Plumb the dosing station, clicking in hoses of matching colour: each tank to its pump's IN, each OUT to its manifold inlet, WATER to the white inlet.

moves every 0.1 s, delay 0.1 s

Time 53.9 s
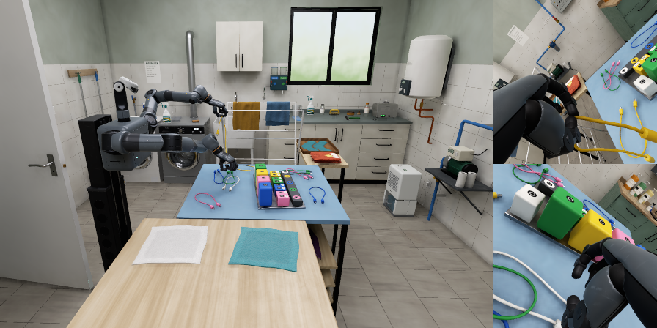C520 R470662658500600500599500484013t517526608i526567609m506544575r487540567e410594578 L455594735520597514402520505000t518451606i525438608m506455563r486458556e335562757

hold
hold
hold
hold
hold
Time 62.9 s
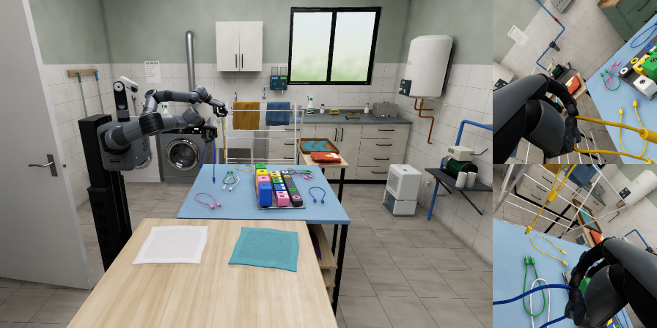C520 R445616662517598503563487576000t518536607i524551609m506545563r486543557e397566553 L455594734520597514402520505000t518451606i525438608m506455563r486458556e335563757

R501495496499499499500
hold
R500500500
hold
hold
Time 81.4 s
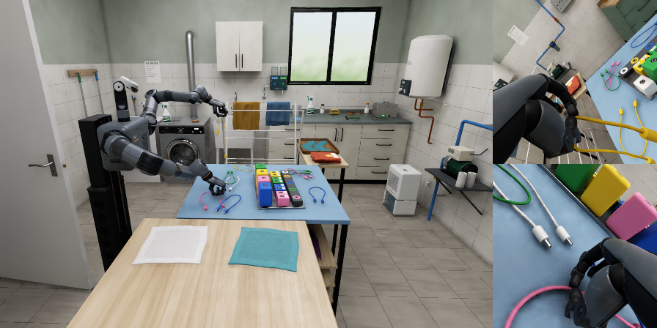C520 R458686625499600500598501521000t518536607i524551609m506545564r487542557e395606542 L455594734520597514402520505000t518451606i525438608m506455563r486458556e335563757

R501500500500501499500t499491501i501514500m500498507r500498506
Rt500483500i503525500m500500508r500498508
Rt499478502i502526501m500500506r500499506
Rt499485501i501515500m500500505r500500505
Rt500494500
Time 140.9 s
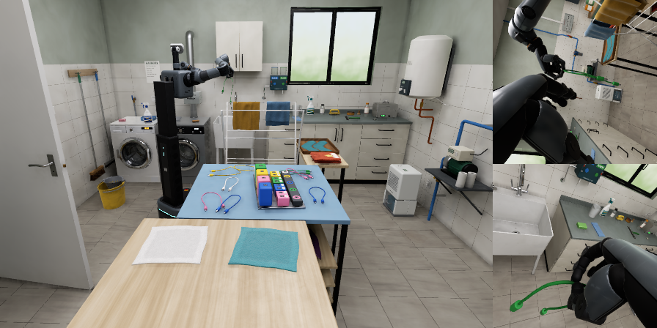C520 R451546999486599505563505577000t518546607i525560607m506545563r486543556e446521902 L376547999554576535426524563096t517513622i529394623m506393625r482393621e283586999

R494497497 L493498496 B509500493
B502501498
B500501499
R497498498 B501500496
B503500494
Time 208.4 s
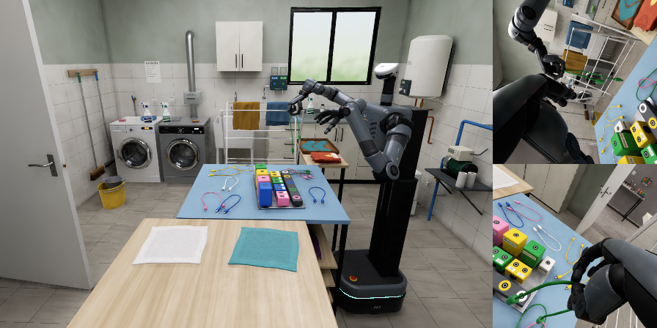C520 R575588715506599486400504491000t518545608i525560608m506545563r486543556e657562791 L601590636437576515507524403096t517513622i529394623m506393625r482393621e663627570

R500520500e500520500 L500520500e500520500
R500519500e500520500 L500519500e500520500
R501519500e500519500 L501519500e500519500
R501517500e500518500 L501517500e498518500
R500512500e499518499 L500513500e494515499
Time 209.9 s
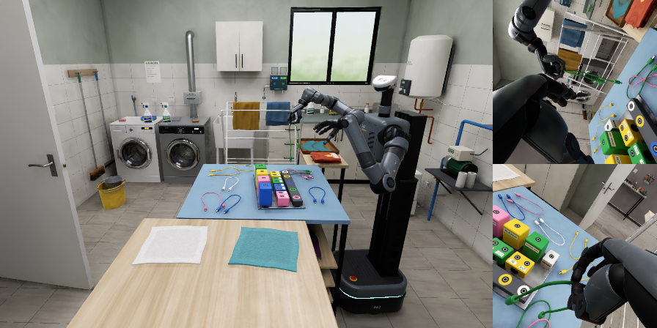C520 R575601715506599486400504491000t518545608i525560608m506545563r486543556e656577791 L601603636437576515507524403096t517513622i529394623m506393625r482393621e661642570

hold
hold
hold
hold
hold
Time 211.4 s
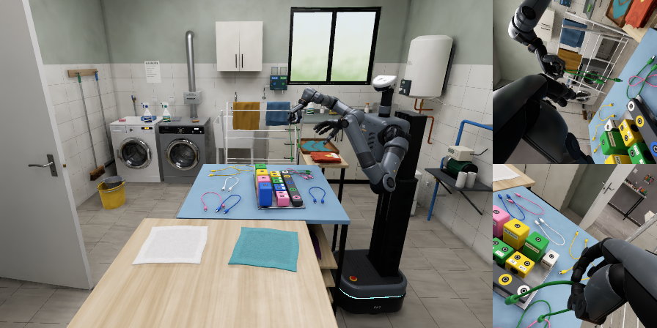C520 R575601715506599486400504491000t518545608i525560608m506545563r486543556e656577791 L601603636437576515507524403096t517513622i529394623m506393625r482393621e661642570

hold
hold
hold
hold
hold
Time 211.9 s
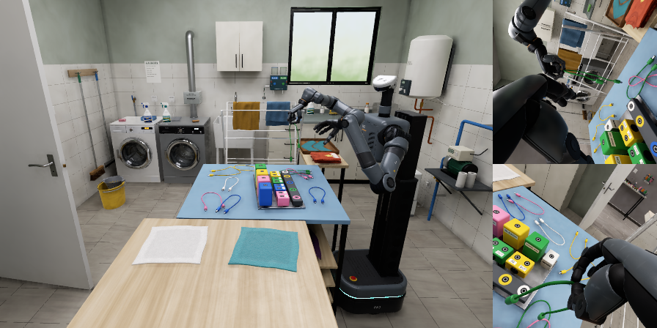C520 R575601715506599486400504491000t518545608i525560608m506545563r486543556e656577791 L601603636437576515507524403096t517513622i529394623m506393625r482393621e661642570

hold
hold
hold
hold
hold
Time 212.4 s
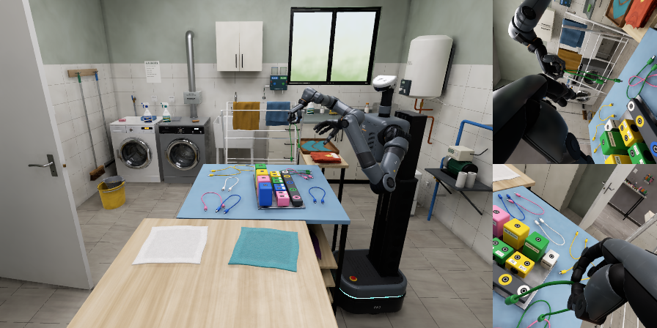C520 R575601715506599486400504491000t518545608i525560608m506545563r486543556e656577791 L601603636437576515507524403096t517513622i529394623m506393625r482393621e661642570

hold
hold
hold
hold
hold
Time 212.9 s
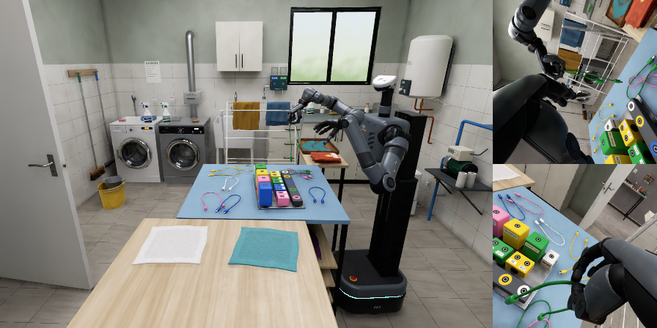C520 R575601715506599486400504491000t518545608i525560608m506545563r486543556e656577791 L601603636437576515507524403096t517513622i529394623m506393625r482393621e661642570

hold
hold
hold
hold
hold
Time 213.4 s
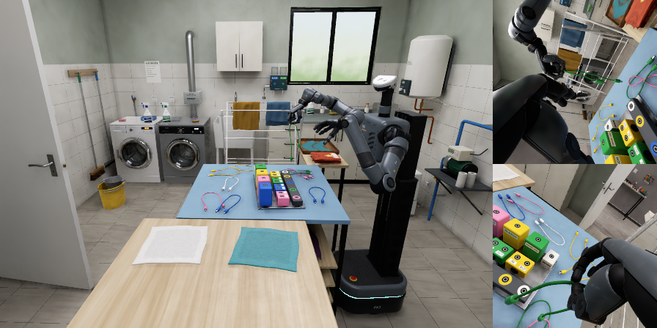C520 R575601715506599486400504491000t518545608i525560608m506545563r486543556e656577791 L601603636437576515507524403096t517513622i529394623m506393625r482393621e661642570

hold
hold
hold
hold
hold
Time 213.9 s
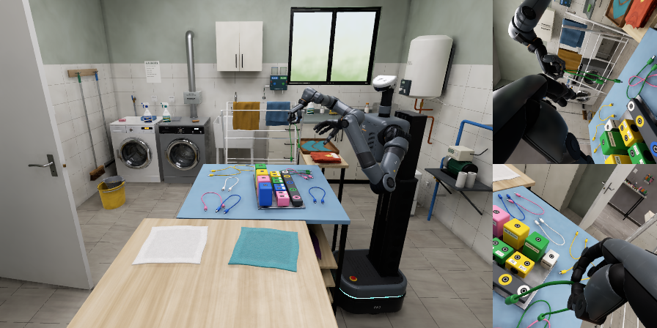C520 R575601715506599486400504491000t518545608i525560608m506545563r486543556e656577791 L601603636437576515507524403096t517513622i529394623m506393625r482393621e661642570

hold
hold
hold
hold
hold
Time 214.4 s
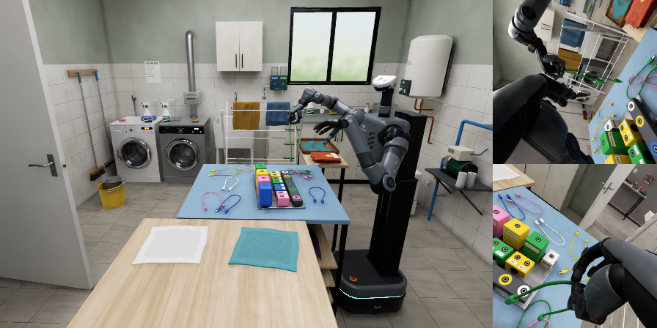C520 R575601715506599486400504491000t518545608i525560608m506545563r486543556e656577791 L601603636437576515507524403096t517513622i529394623m506393625r482393621e661642570

hold
hold
hold
hold
hold
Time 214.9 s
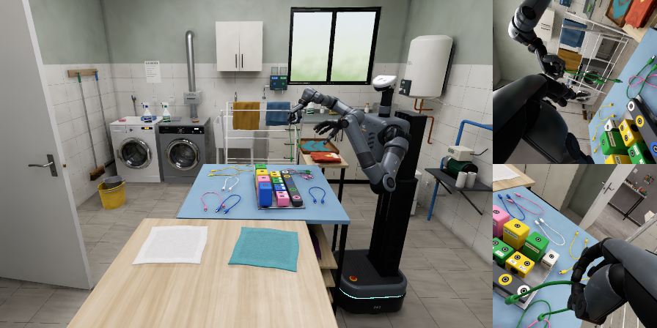C520 R575601715506599486400504491000t518545608i525560608m506545563r486543556e656577791 L601603636437576515507524403096t517513622i529394623m506393625r482393621e661642570

hold
hold
hold
hold
hold
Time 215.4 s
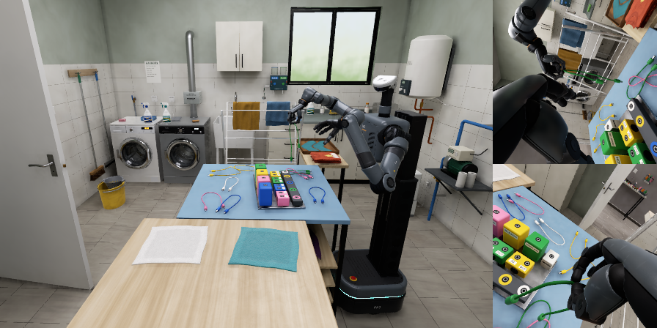C520 R575601715506599486400504491000t518545608i525560608m506545563r486543556e656577791 L601603636437576515507524403096t517513622i529394623m506393625r482393621e661642570

hold
hold
hold
hold
hold
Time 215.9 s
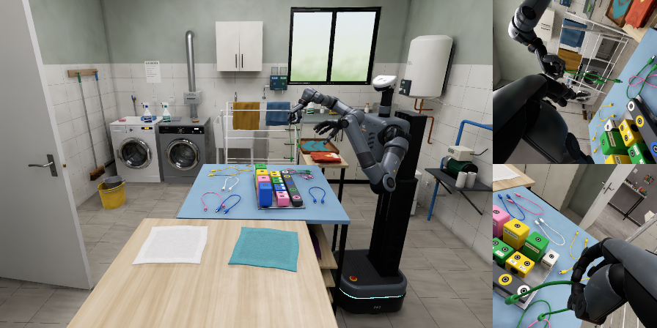C520 R575601715506599486400504491000t518545608i525560608m506545563r486543556e656577791 L601603636437576515507524403096t517513622i529394623m506393625r482393621e661642570

hold
hold
hold
hold
hold
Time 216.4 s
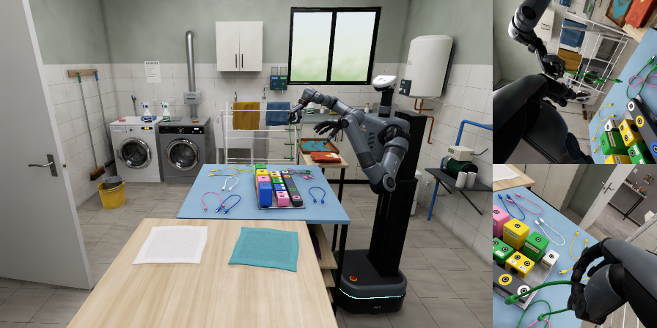C520 R575601715506599486400504491000t518545608i525560608m506545563r486543556e656577791 L601603636437576515507524403096t517513622i529394623m506393625r482393621e661642570

hold
hold
hold
hold
hold
hold
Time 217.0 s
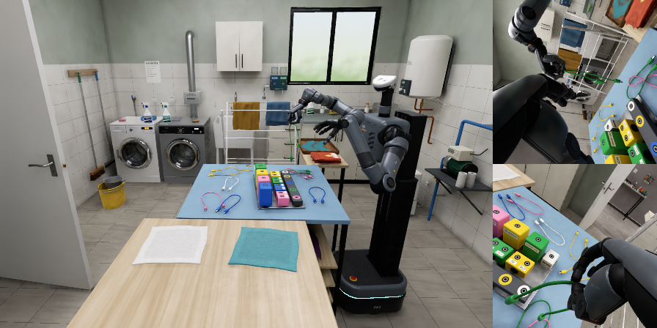C520 R575601715506599486400504491000t518545608i525560608m506545563r486543556e656577791 L601603636437576515507524403096t517513622i529394623m506393625r482393621e661642570

hold
hold
hold
hold
R501500498
R501500496
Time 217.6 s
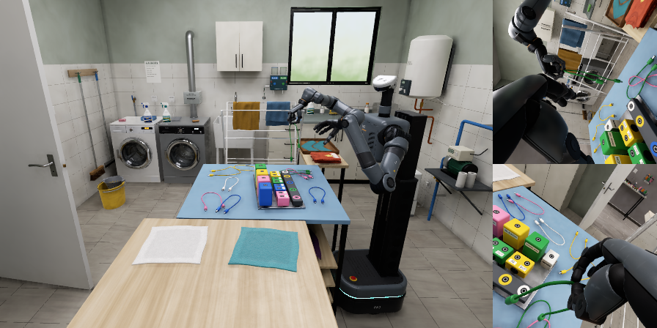C520 R575601715506599486400504491000t518545608i525560608m506545563r486543556e656577791 L601603636437576515507524403096t517513622i529394623m506393625r482393621e661642570

R502500492501501500500
R503500488
R504500483501502501500 L500500499
R505500480502503501500 L500501500t500494502i500502501m500503500r500503500
R507500476502503501500 L500505504i500504501m500505500r500505500
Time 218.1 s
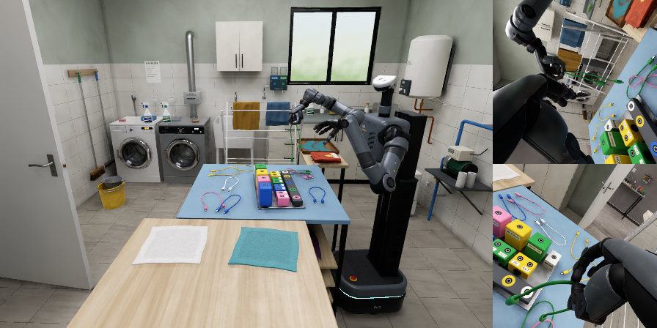C520 R577602710505599488400504493000t518545608i525560608m506545563r486543556e653578789 L601603636437576515507524403096t517513622i529394623m506393625r482393621e661642570

R508501472502503501500 L499510511t500493501i499507501m500507500r501507500
R508502469503503501500 L498519520500499500500t500494501i499507501m500511500r501511499
R508504467503503500500 L497528528t500493500i499507500m500507500r501511499
R508507466503504500500e472499477 L496533534500499500500t500490500i499510500m500509500r501511500
R509509466503504501500e474497475 L496534536500498500500t500490500i499511500m500511500r501506500
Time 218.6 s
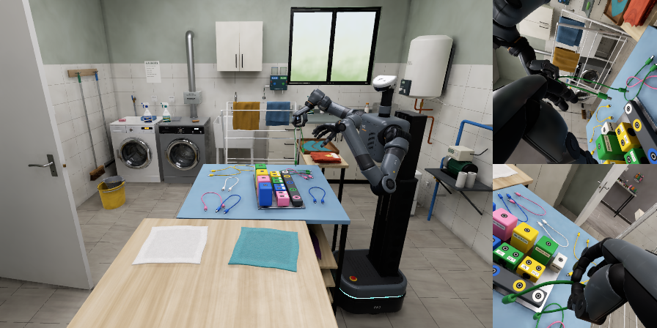C520 R581603695503600493400503499000t518546608i525560608m506545563r486543556e639580781 L601611644436576514508524403082t517503624i528403625m506404625r483406621e663646572

R509510468503503501500 L497535537t500490500i499511500m500512500r501508500
R508510471502503501500 L497536537501499500500t500489500i499511500m500512500r501512500
R506510475502503501500 L497535536501499500500t500490500i499511500m500512500r501512500
R505510479502502501500 L498534535500499500500t500491500i499510500m500505500r501510500
R504510483501502501500 L501533532500499500500t500493500i500505500m500505500
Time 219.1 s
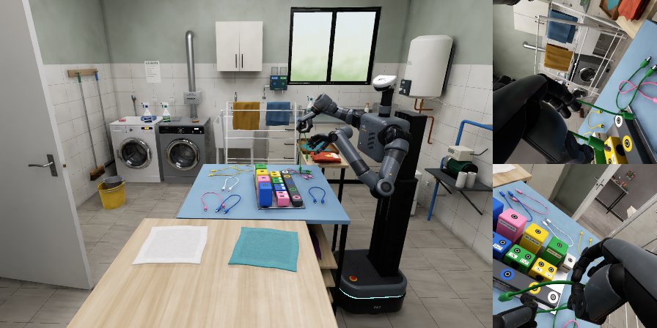C520 R585608679501600498400501506000t518546608i525560608m506545563r486543556e627579767 L598630664436576512511524404049t517487624i526421625m506421625r485421621e666653579

R504510487 L504531529t500498500i500503500m500503500
R503509492500501500500 L507528525t500497500
R502509495 L509525521500500500500t500495499i500504499m500502499
R501508498 L508519515t500498500i500501500m500501500
R500506499 L505512509
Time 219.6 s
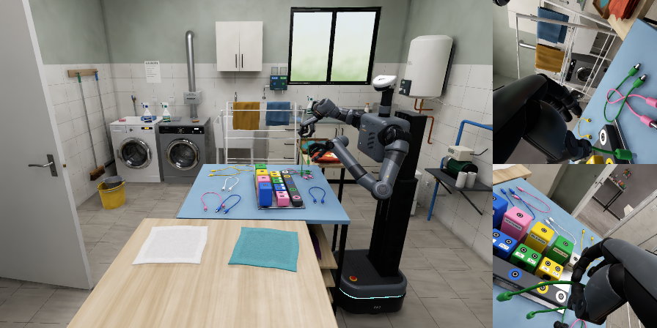C520 R587613672500600500400500509000t518546608i525560608m506545563r486543556e623581761 L601646679436576511512524404036t517480624i526428625m506427624r485426621e670659585

R500503500 L503506504i500498500
Li500499500
hold
hold
hold
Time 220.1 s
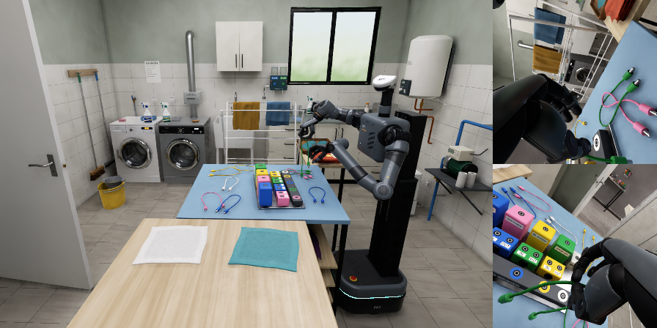C520 R587615672500600499400500509000t518546608i525560608m506545563r486543556e623582761 L602650681436576511512524404036t517479624i526427625m506427625r485426621e672661586

hold
hold
hold
hold
hold
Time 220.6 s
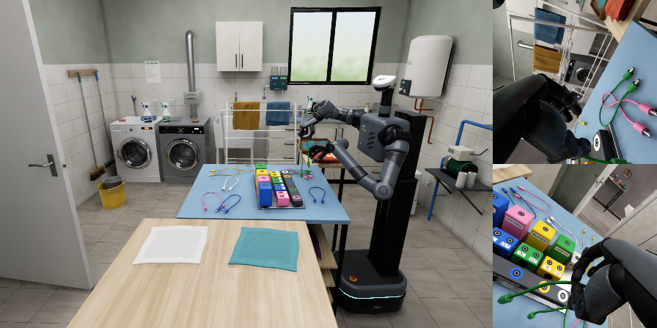C520 R587615672500600499400500509000t518546608i525560608m506545563r486543556e623582761 L602650681436576511512524404036t517479624i526427625m506427625r485426621e672660586

hold
hold
hold
hold
hold
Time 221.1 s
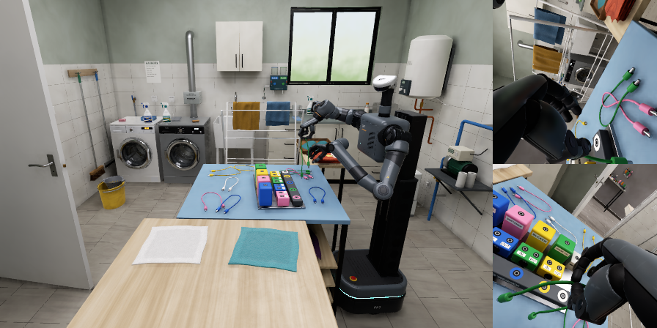C520 R587615672500600499400500509000t518546608i525560608m506545563r486543556e623582761 L602650681436576511512524404036t517479624i526427625m506427625r485426621e672660586

hold
hold
hold
hold
hold
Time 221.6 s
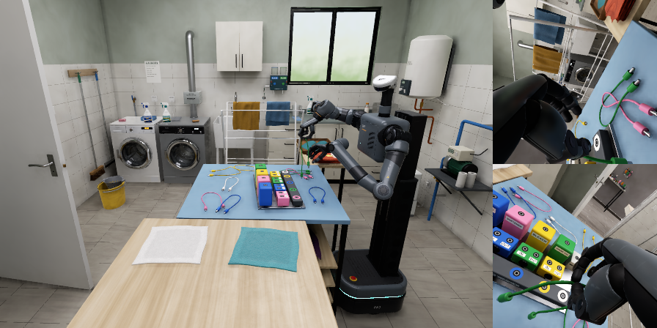C520 R587615672500600499400500509000t518546608i525560608m506545563r486543556e623582761 L602650681436576511512524404036t517479624i526427625m506427625r485426621e672660586

hold
hold
hold
hold
hold
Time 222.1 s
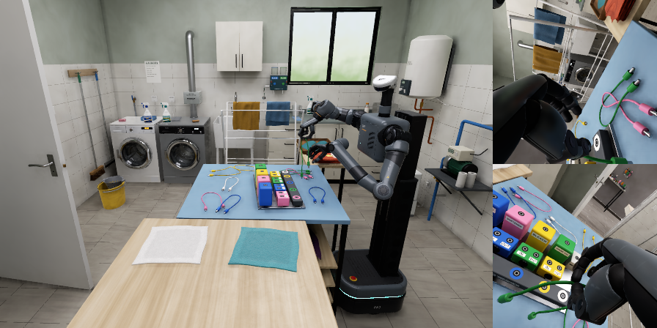C520 R587615672500600499400500509000t518546608i525560608m506545563r486543556e623582761 L602650681436576511512524404036t517479624i526427625m506427625r485426621e672660586

hold
L492517493500500501500
L484533487500499503500
R500500499501500500500 L482537486500499504500e517498485
L481533487499500504500
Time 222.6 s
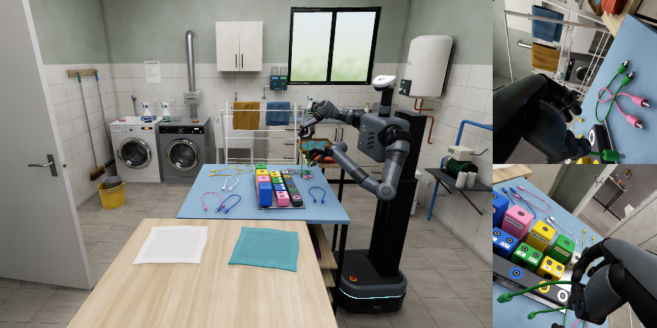C520 R587615672500600499400500509000t518546608i525560608m506545563r486543556e623582761 L599657678435575511512524404036t517479624i526427625m506427625r485426621e676661584

L478524490
L476516494500500501500t500496500i500503500m500503500r500503500
L479508498t500495499m500501500r501507500
L485503499t501487497i499507499m500503499
L493500499t500497500i500502500m500501500r500503500
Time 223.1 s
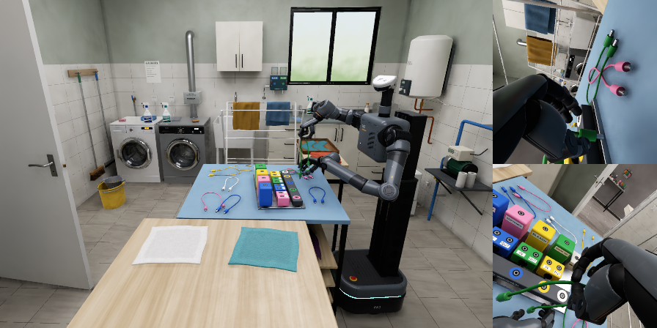C520 R587615672500600500400500509000t518546608i525560608m506545563r486543556e622582761 L587668674432573511510524403031t517477624i526429625m506429625r485429621e676659581

Lt500491498i500506499m500504499r500503500
Lt499505501i500499500m500501500r500498500
L500500500
hold
hold
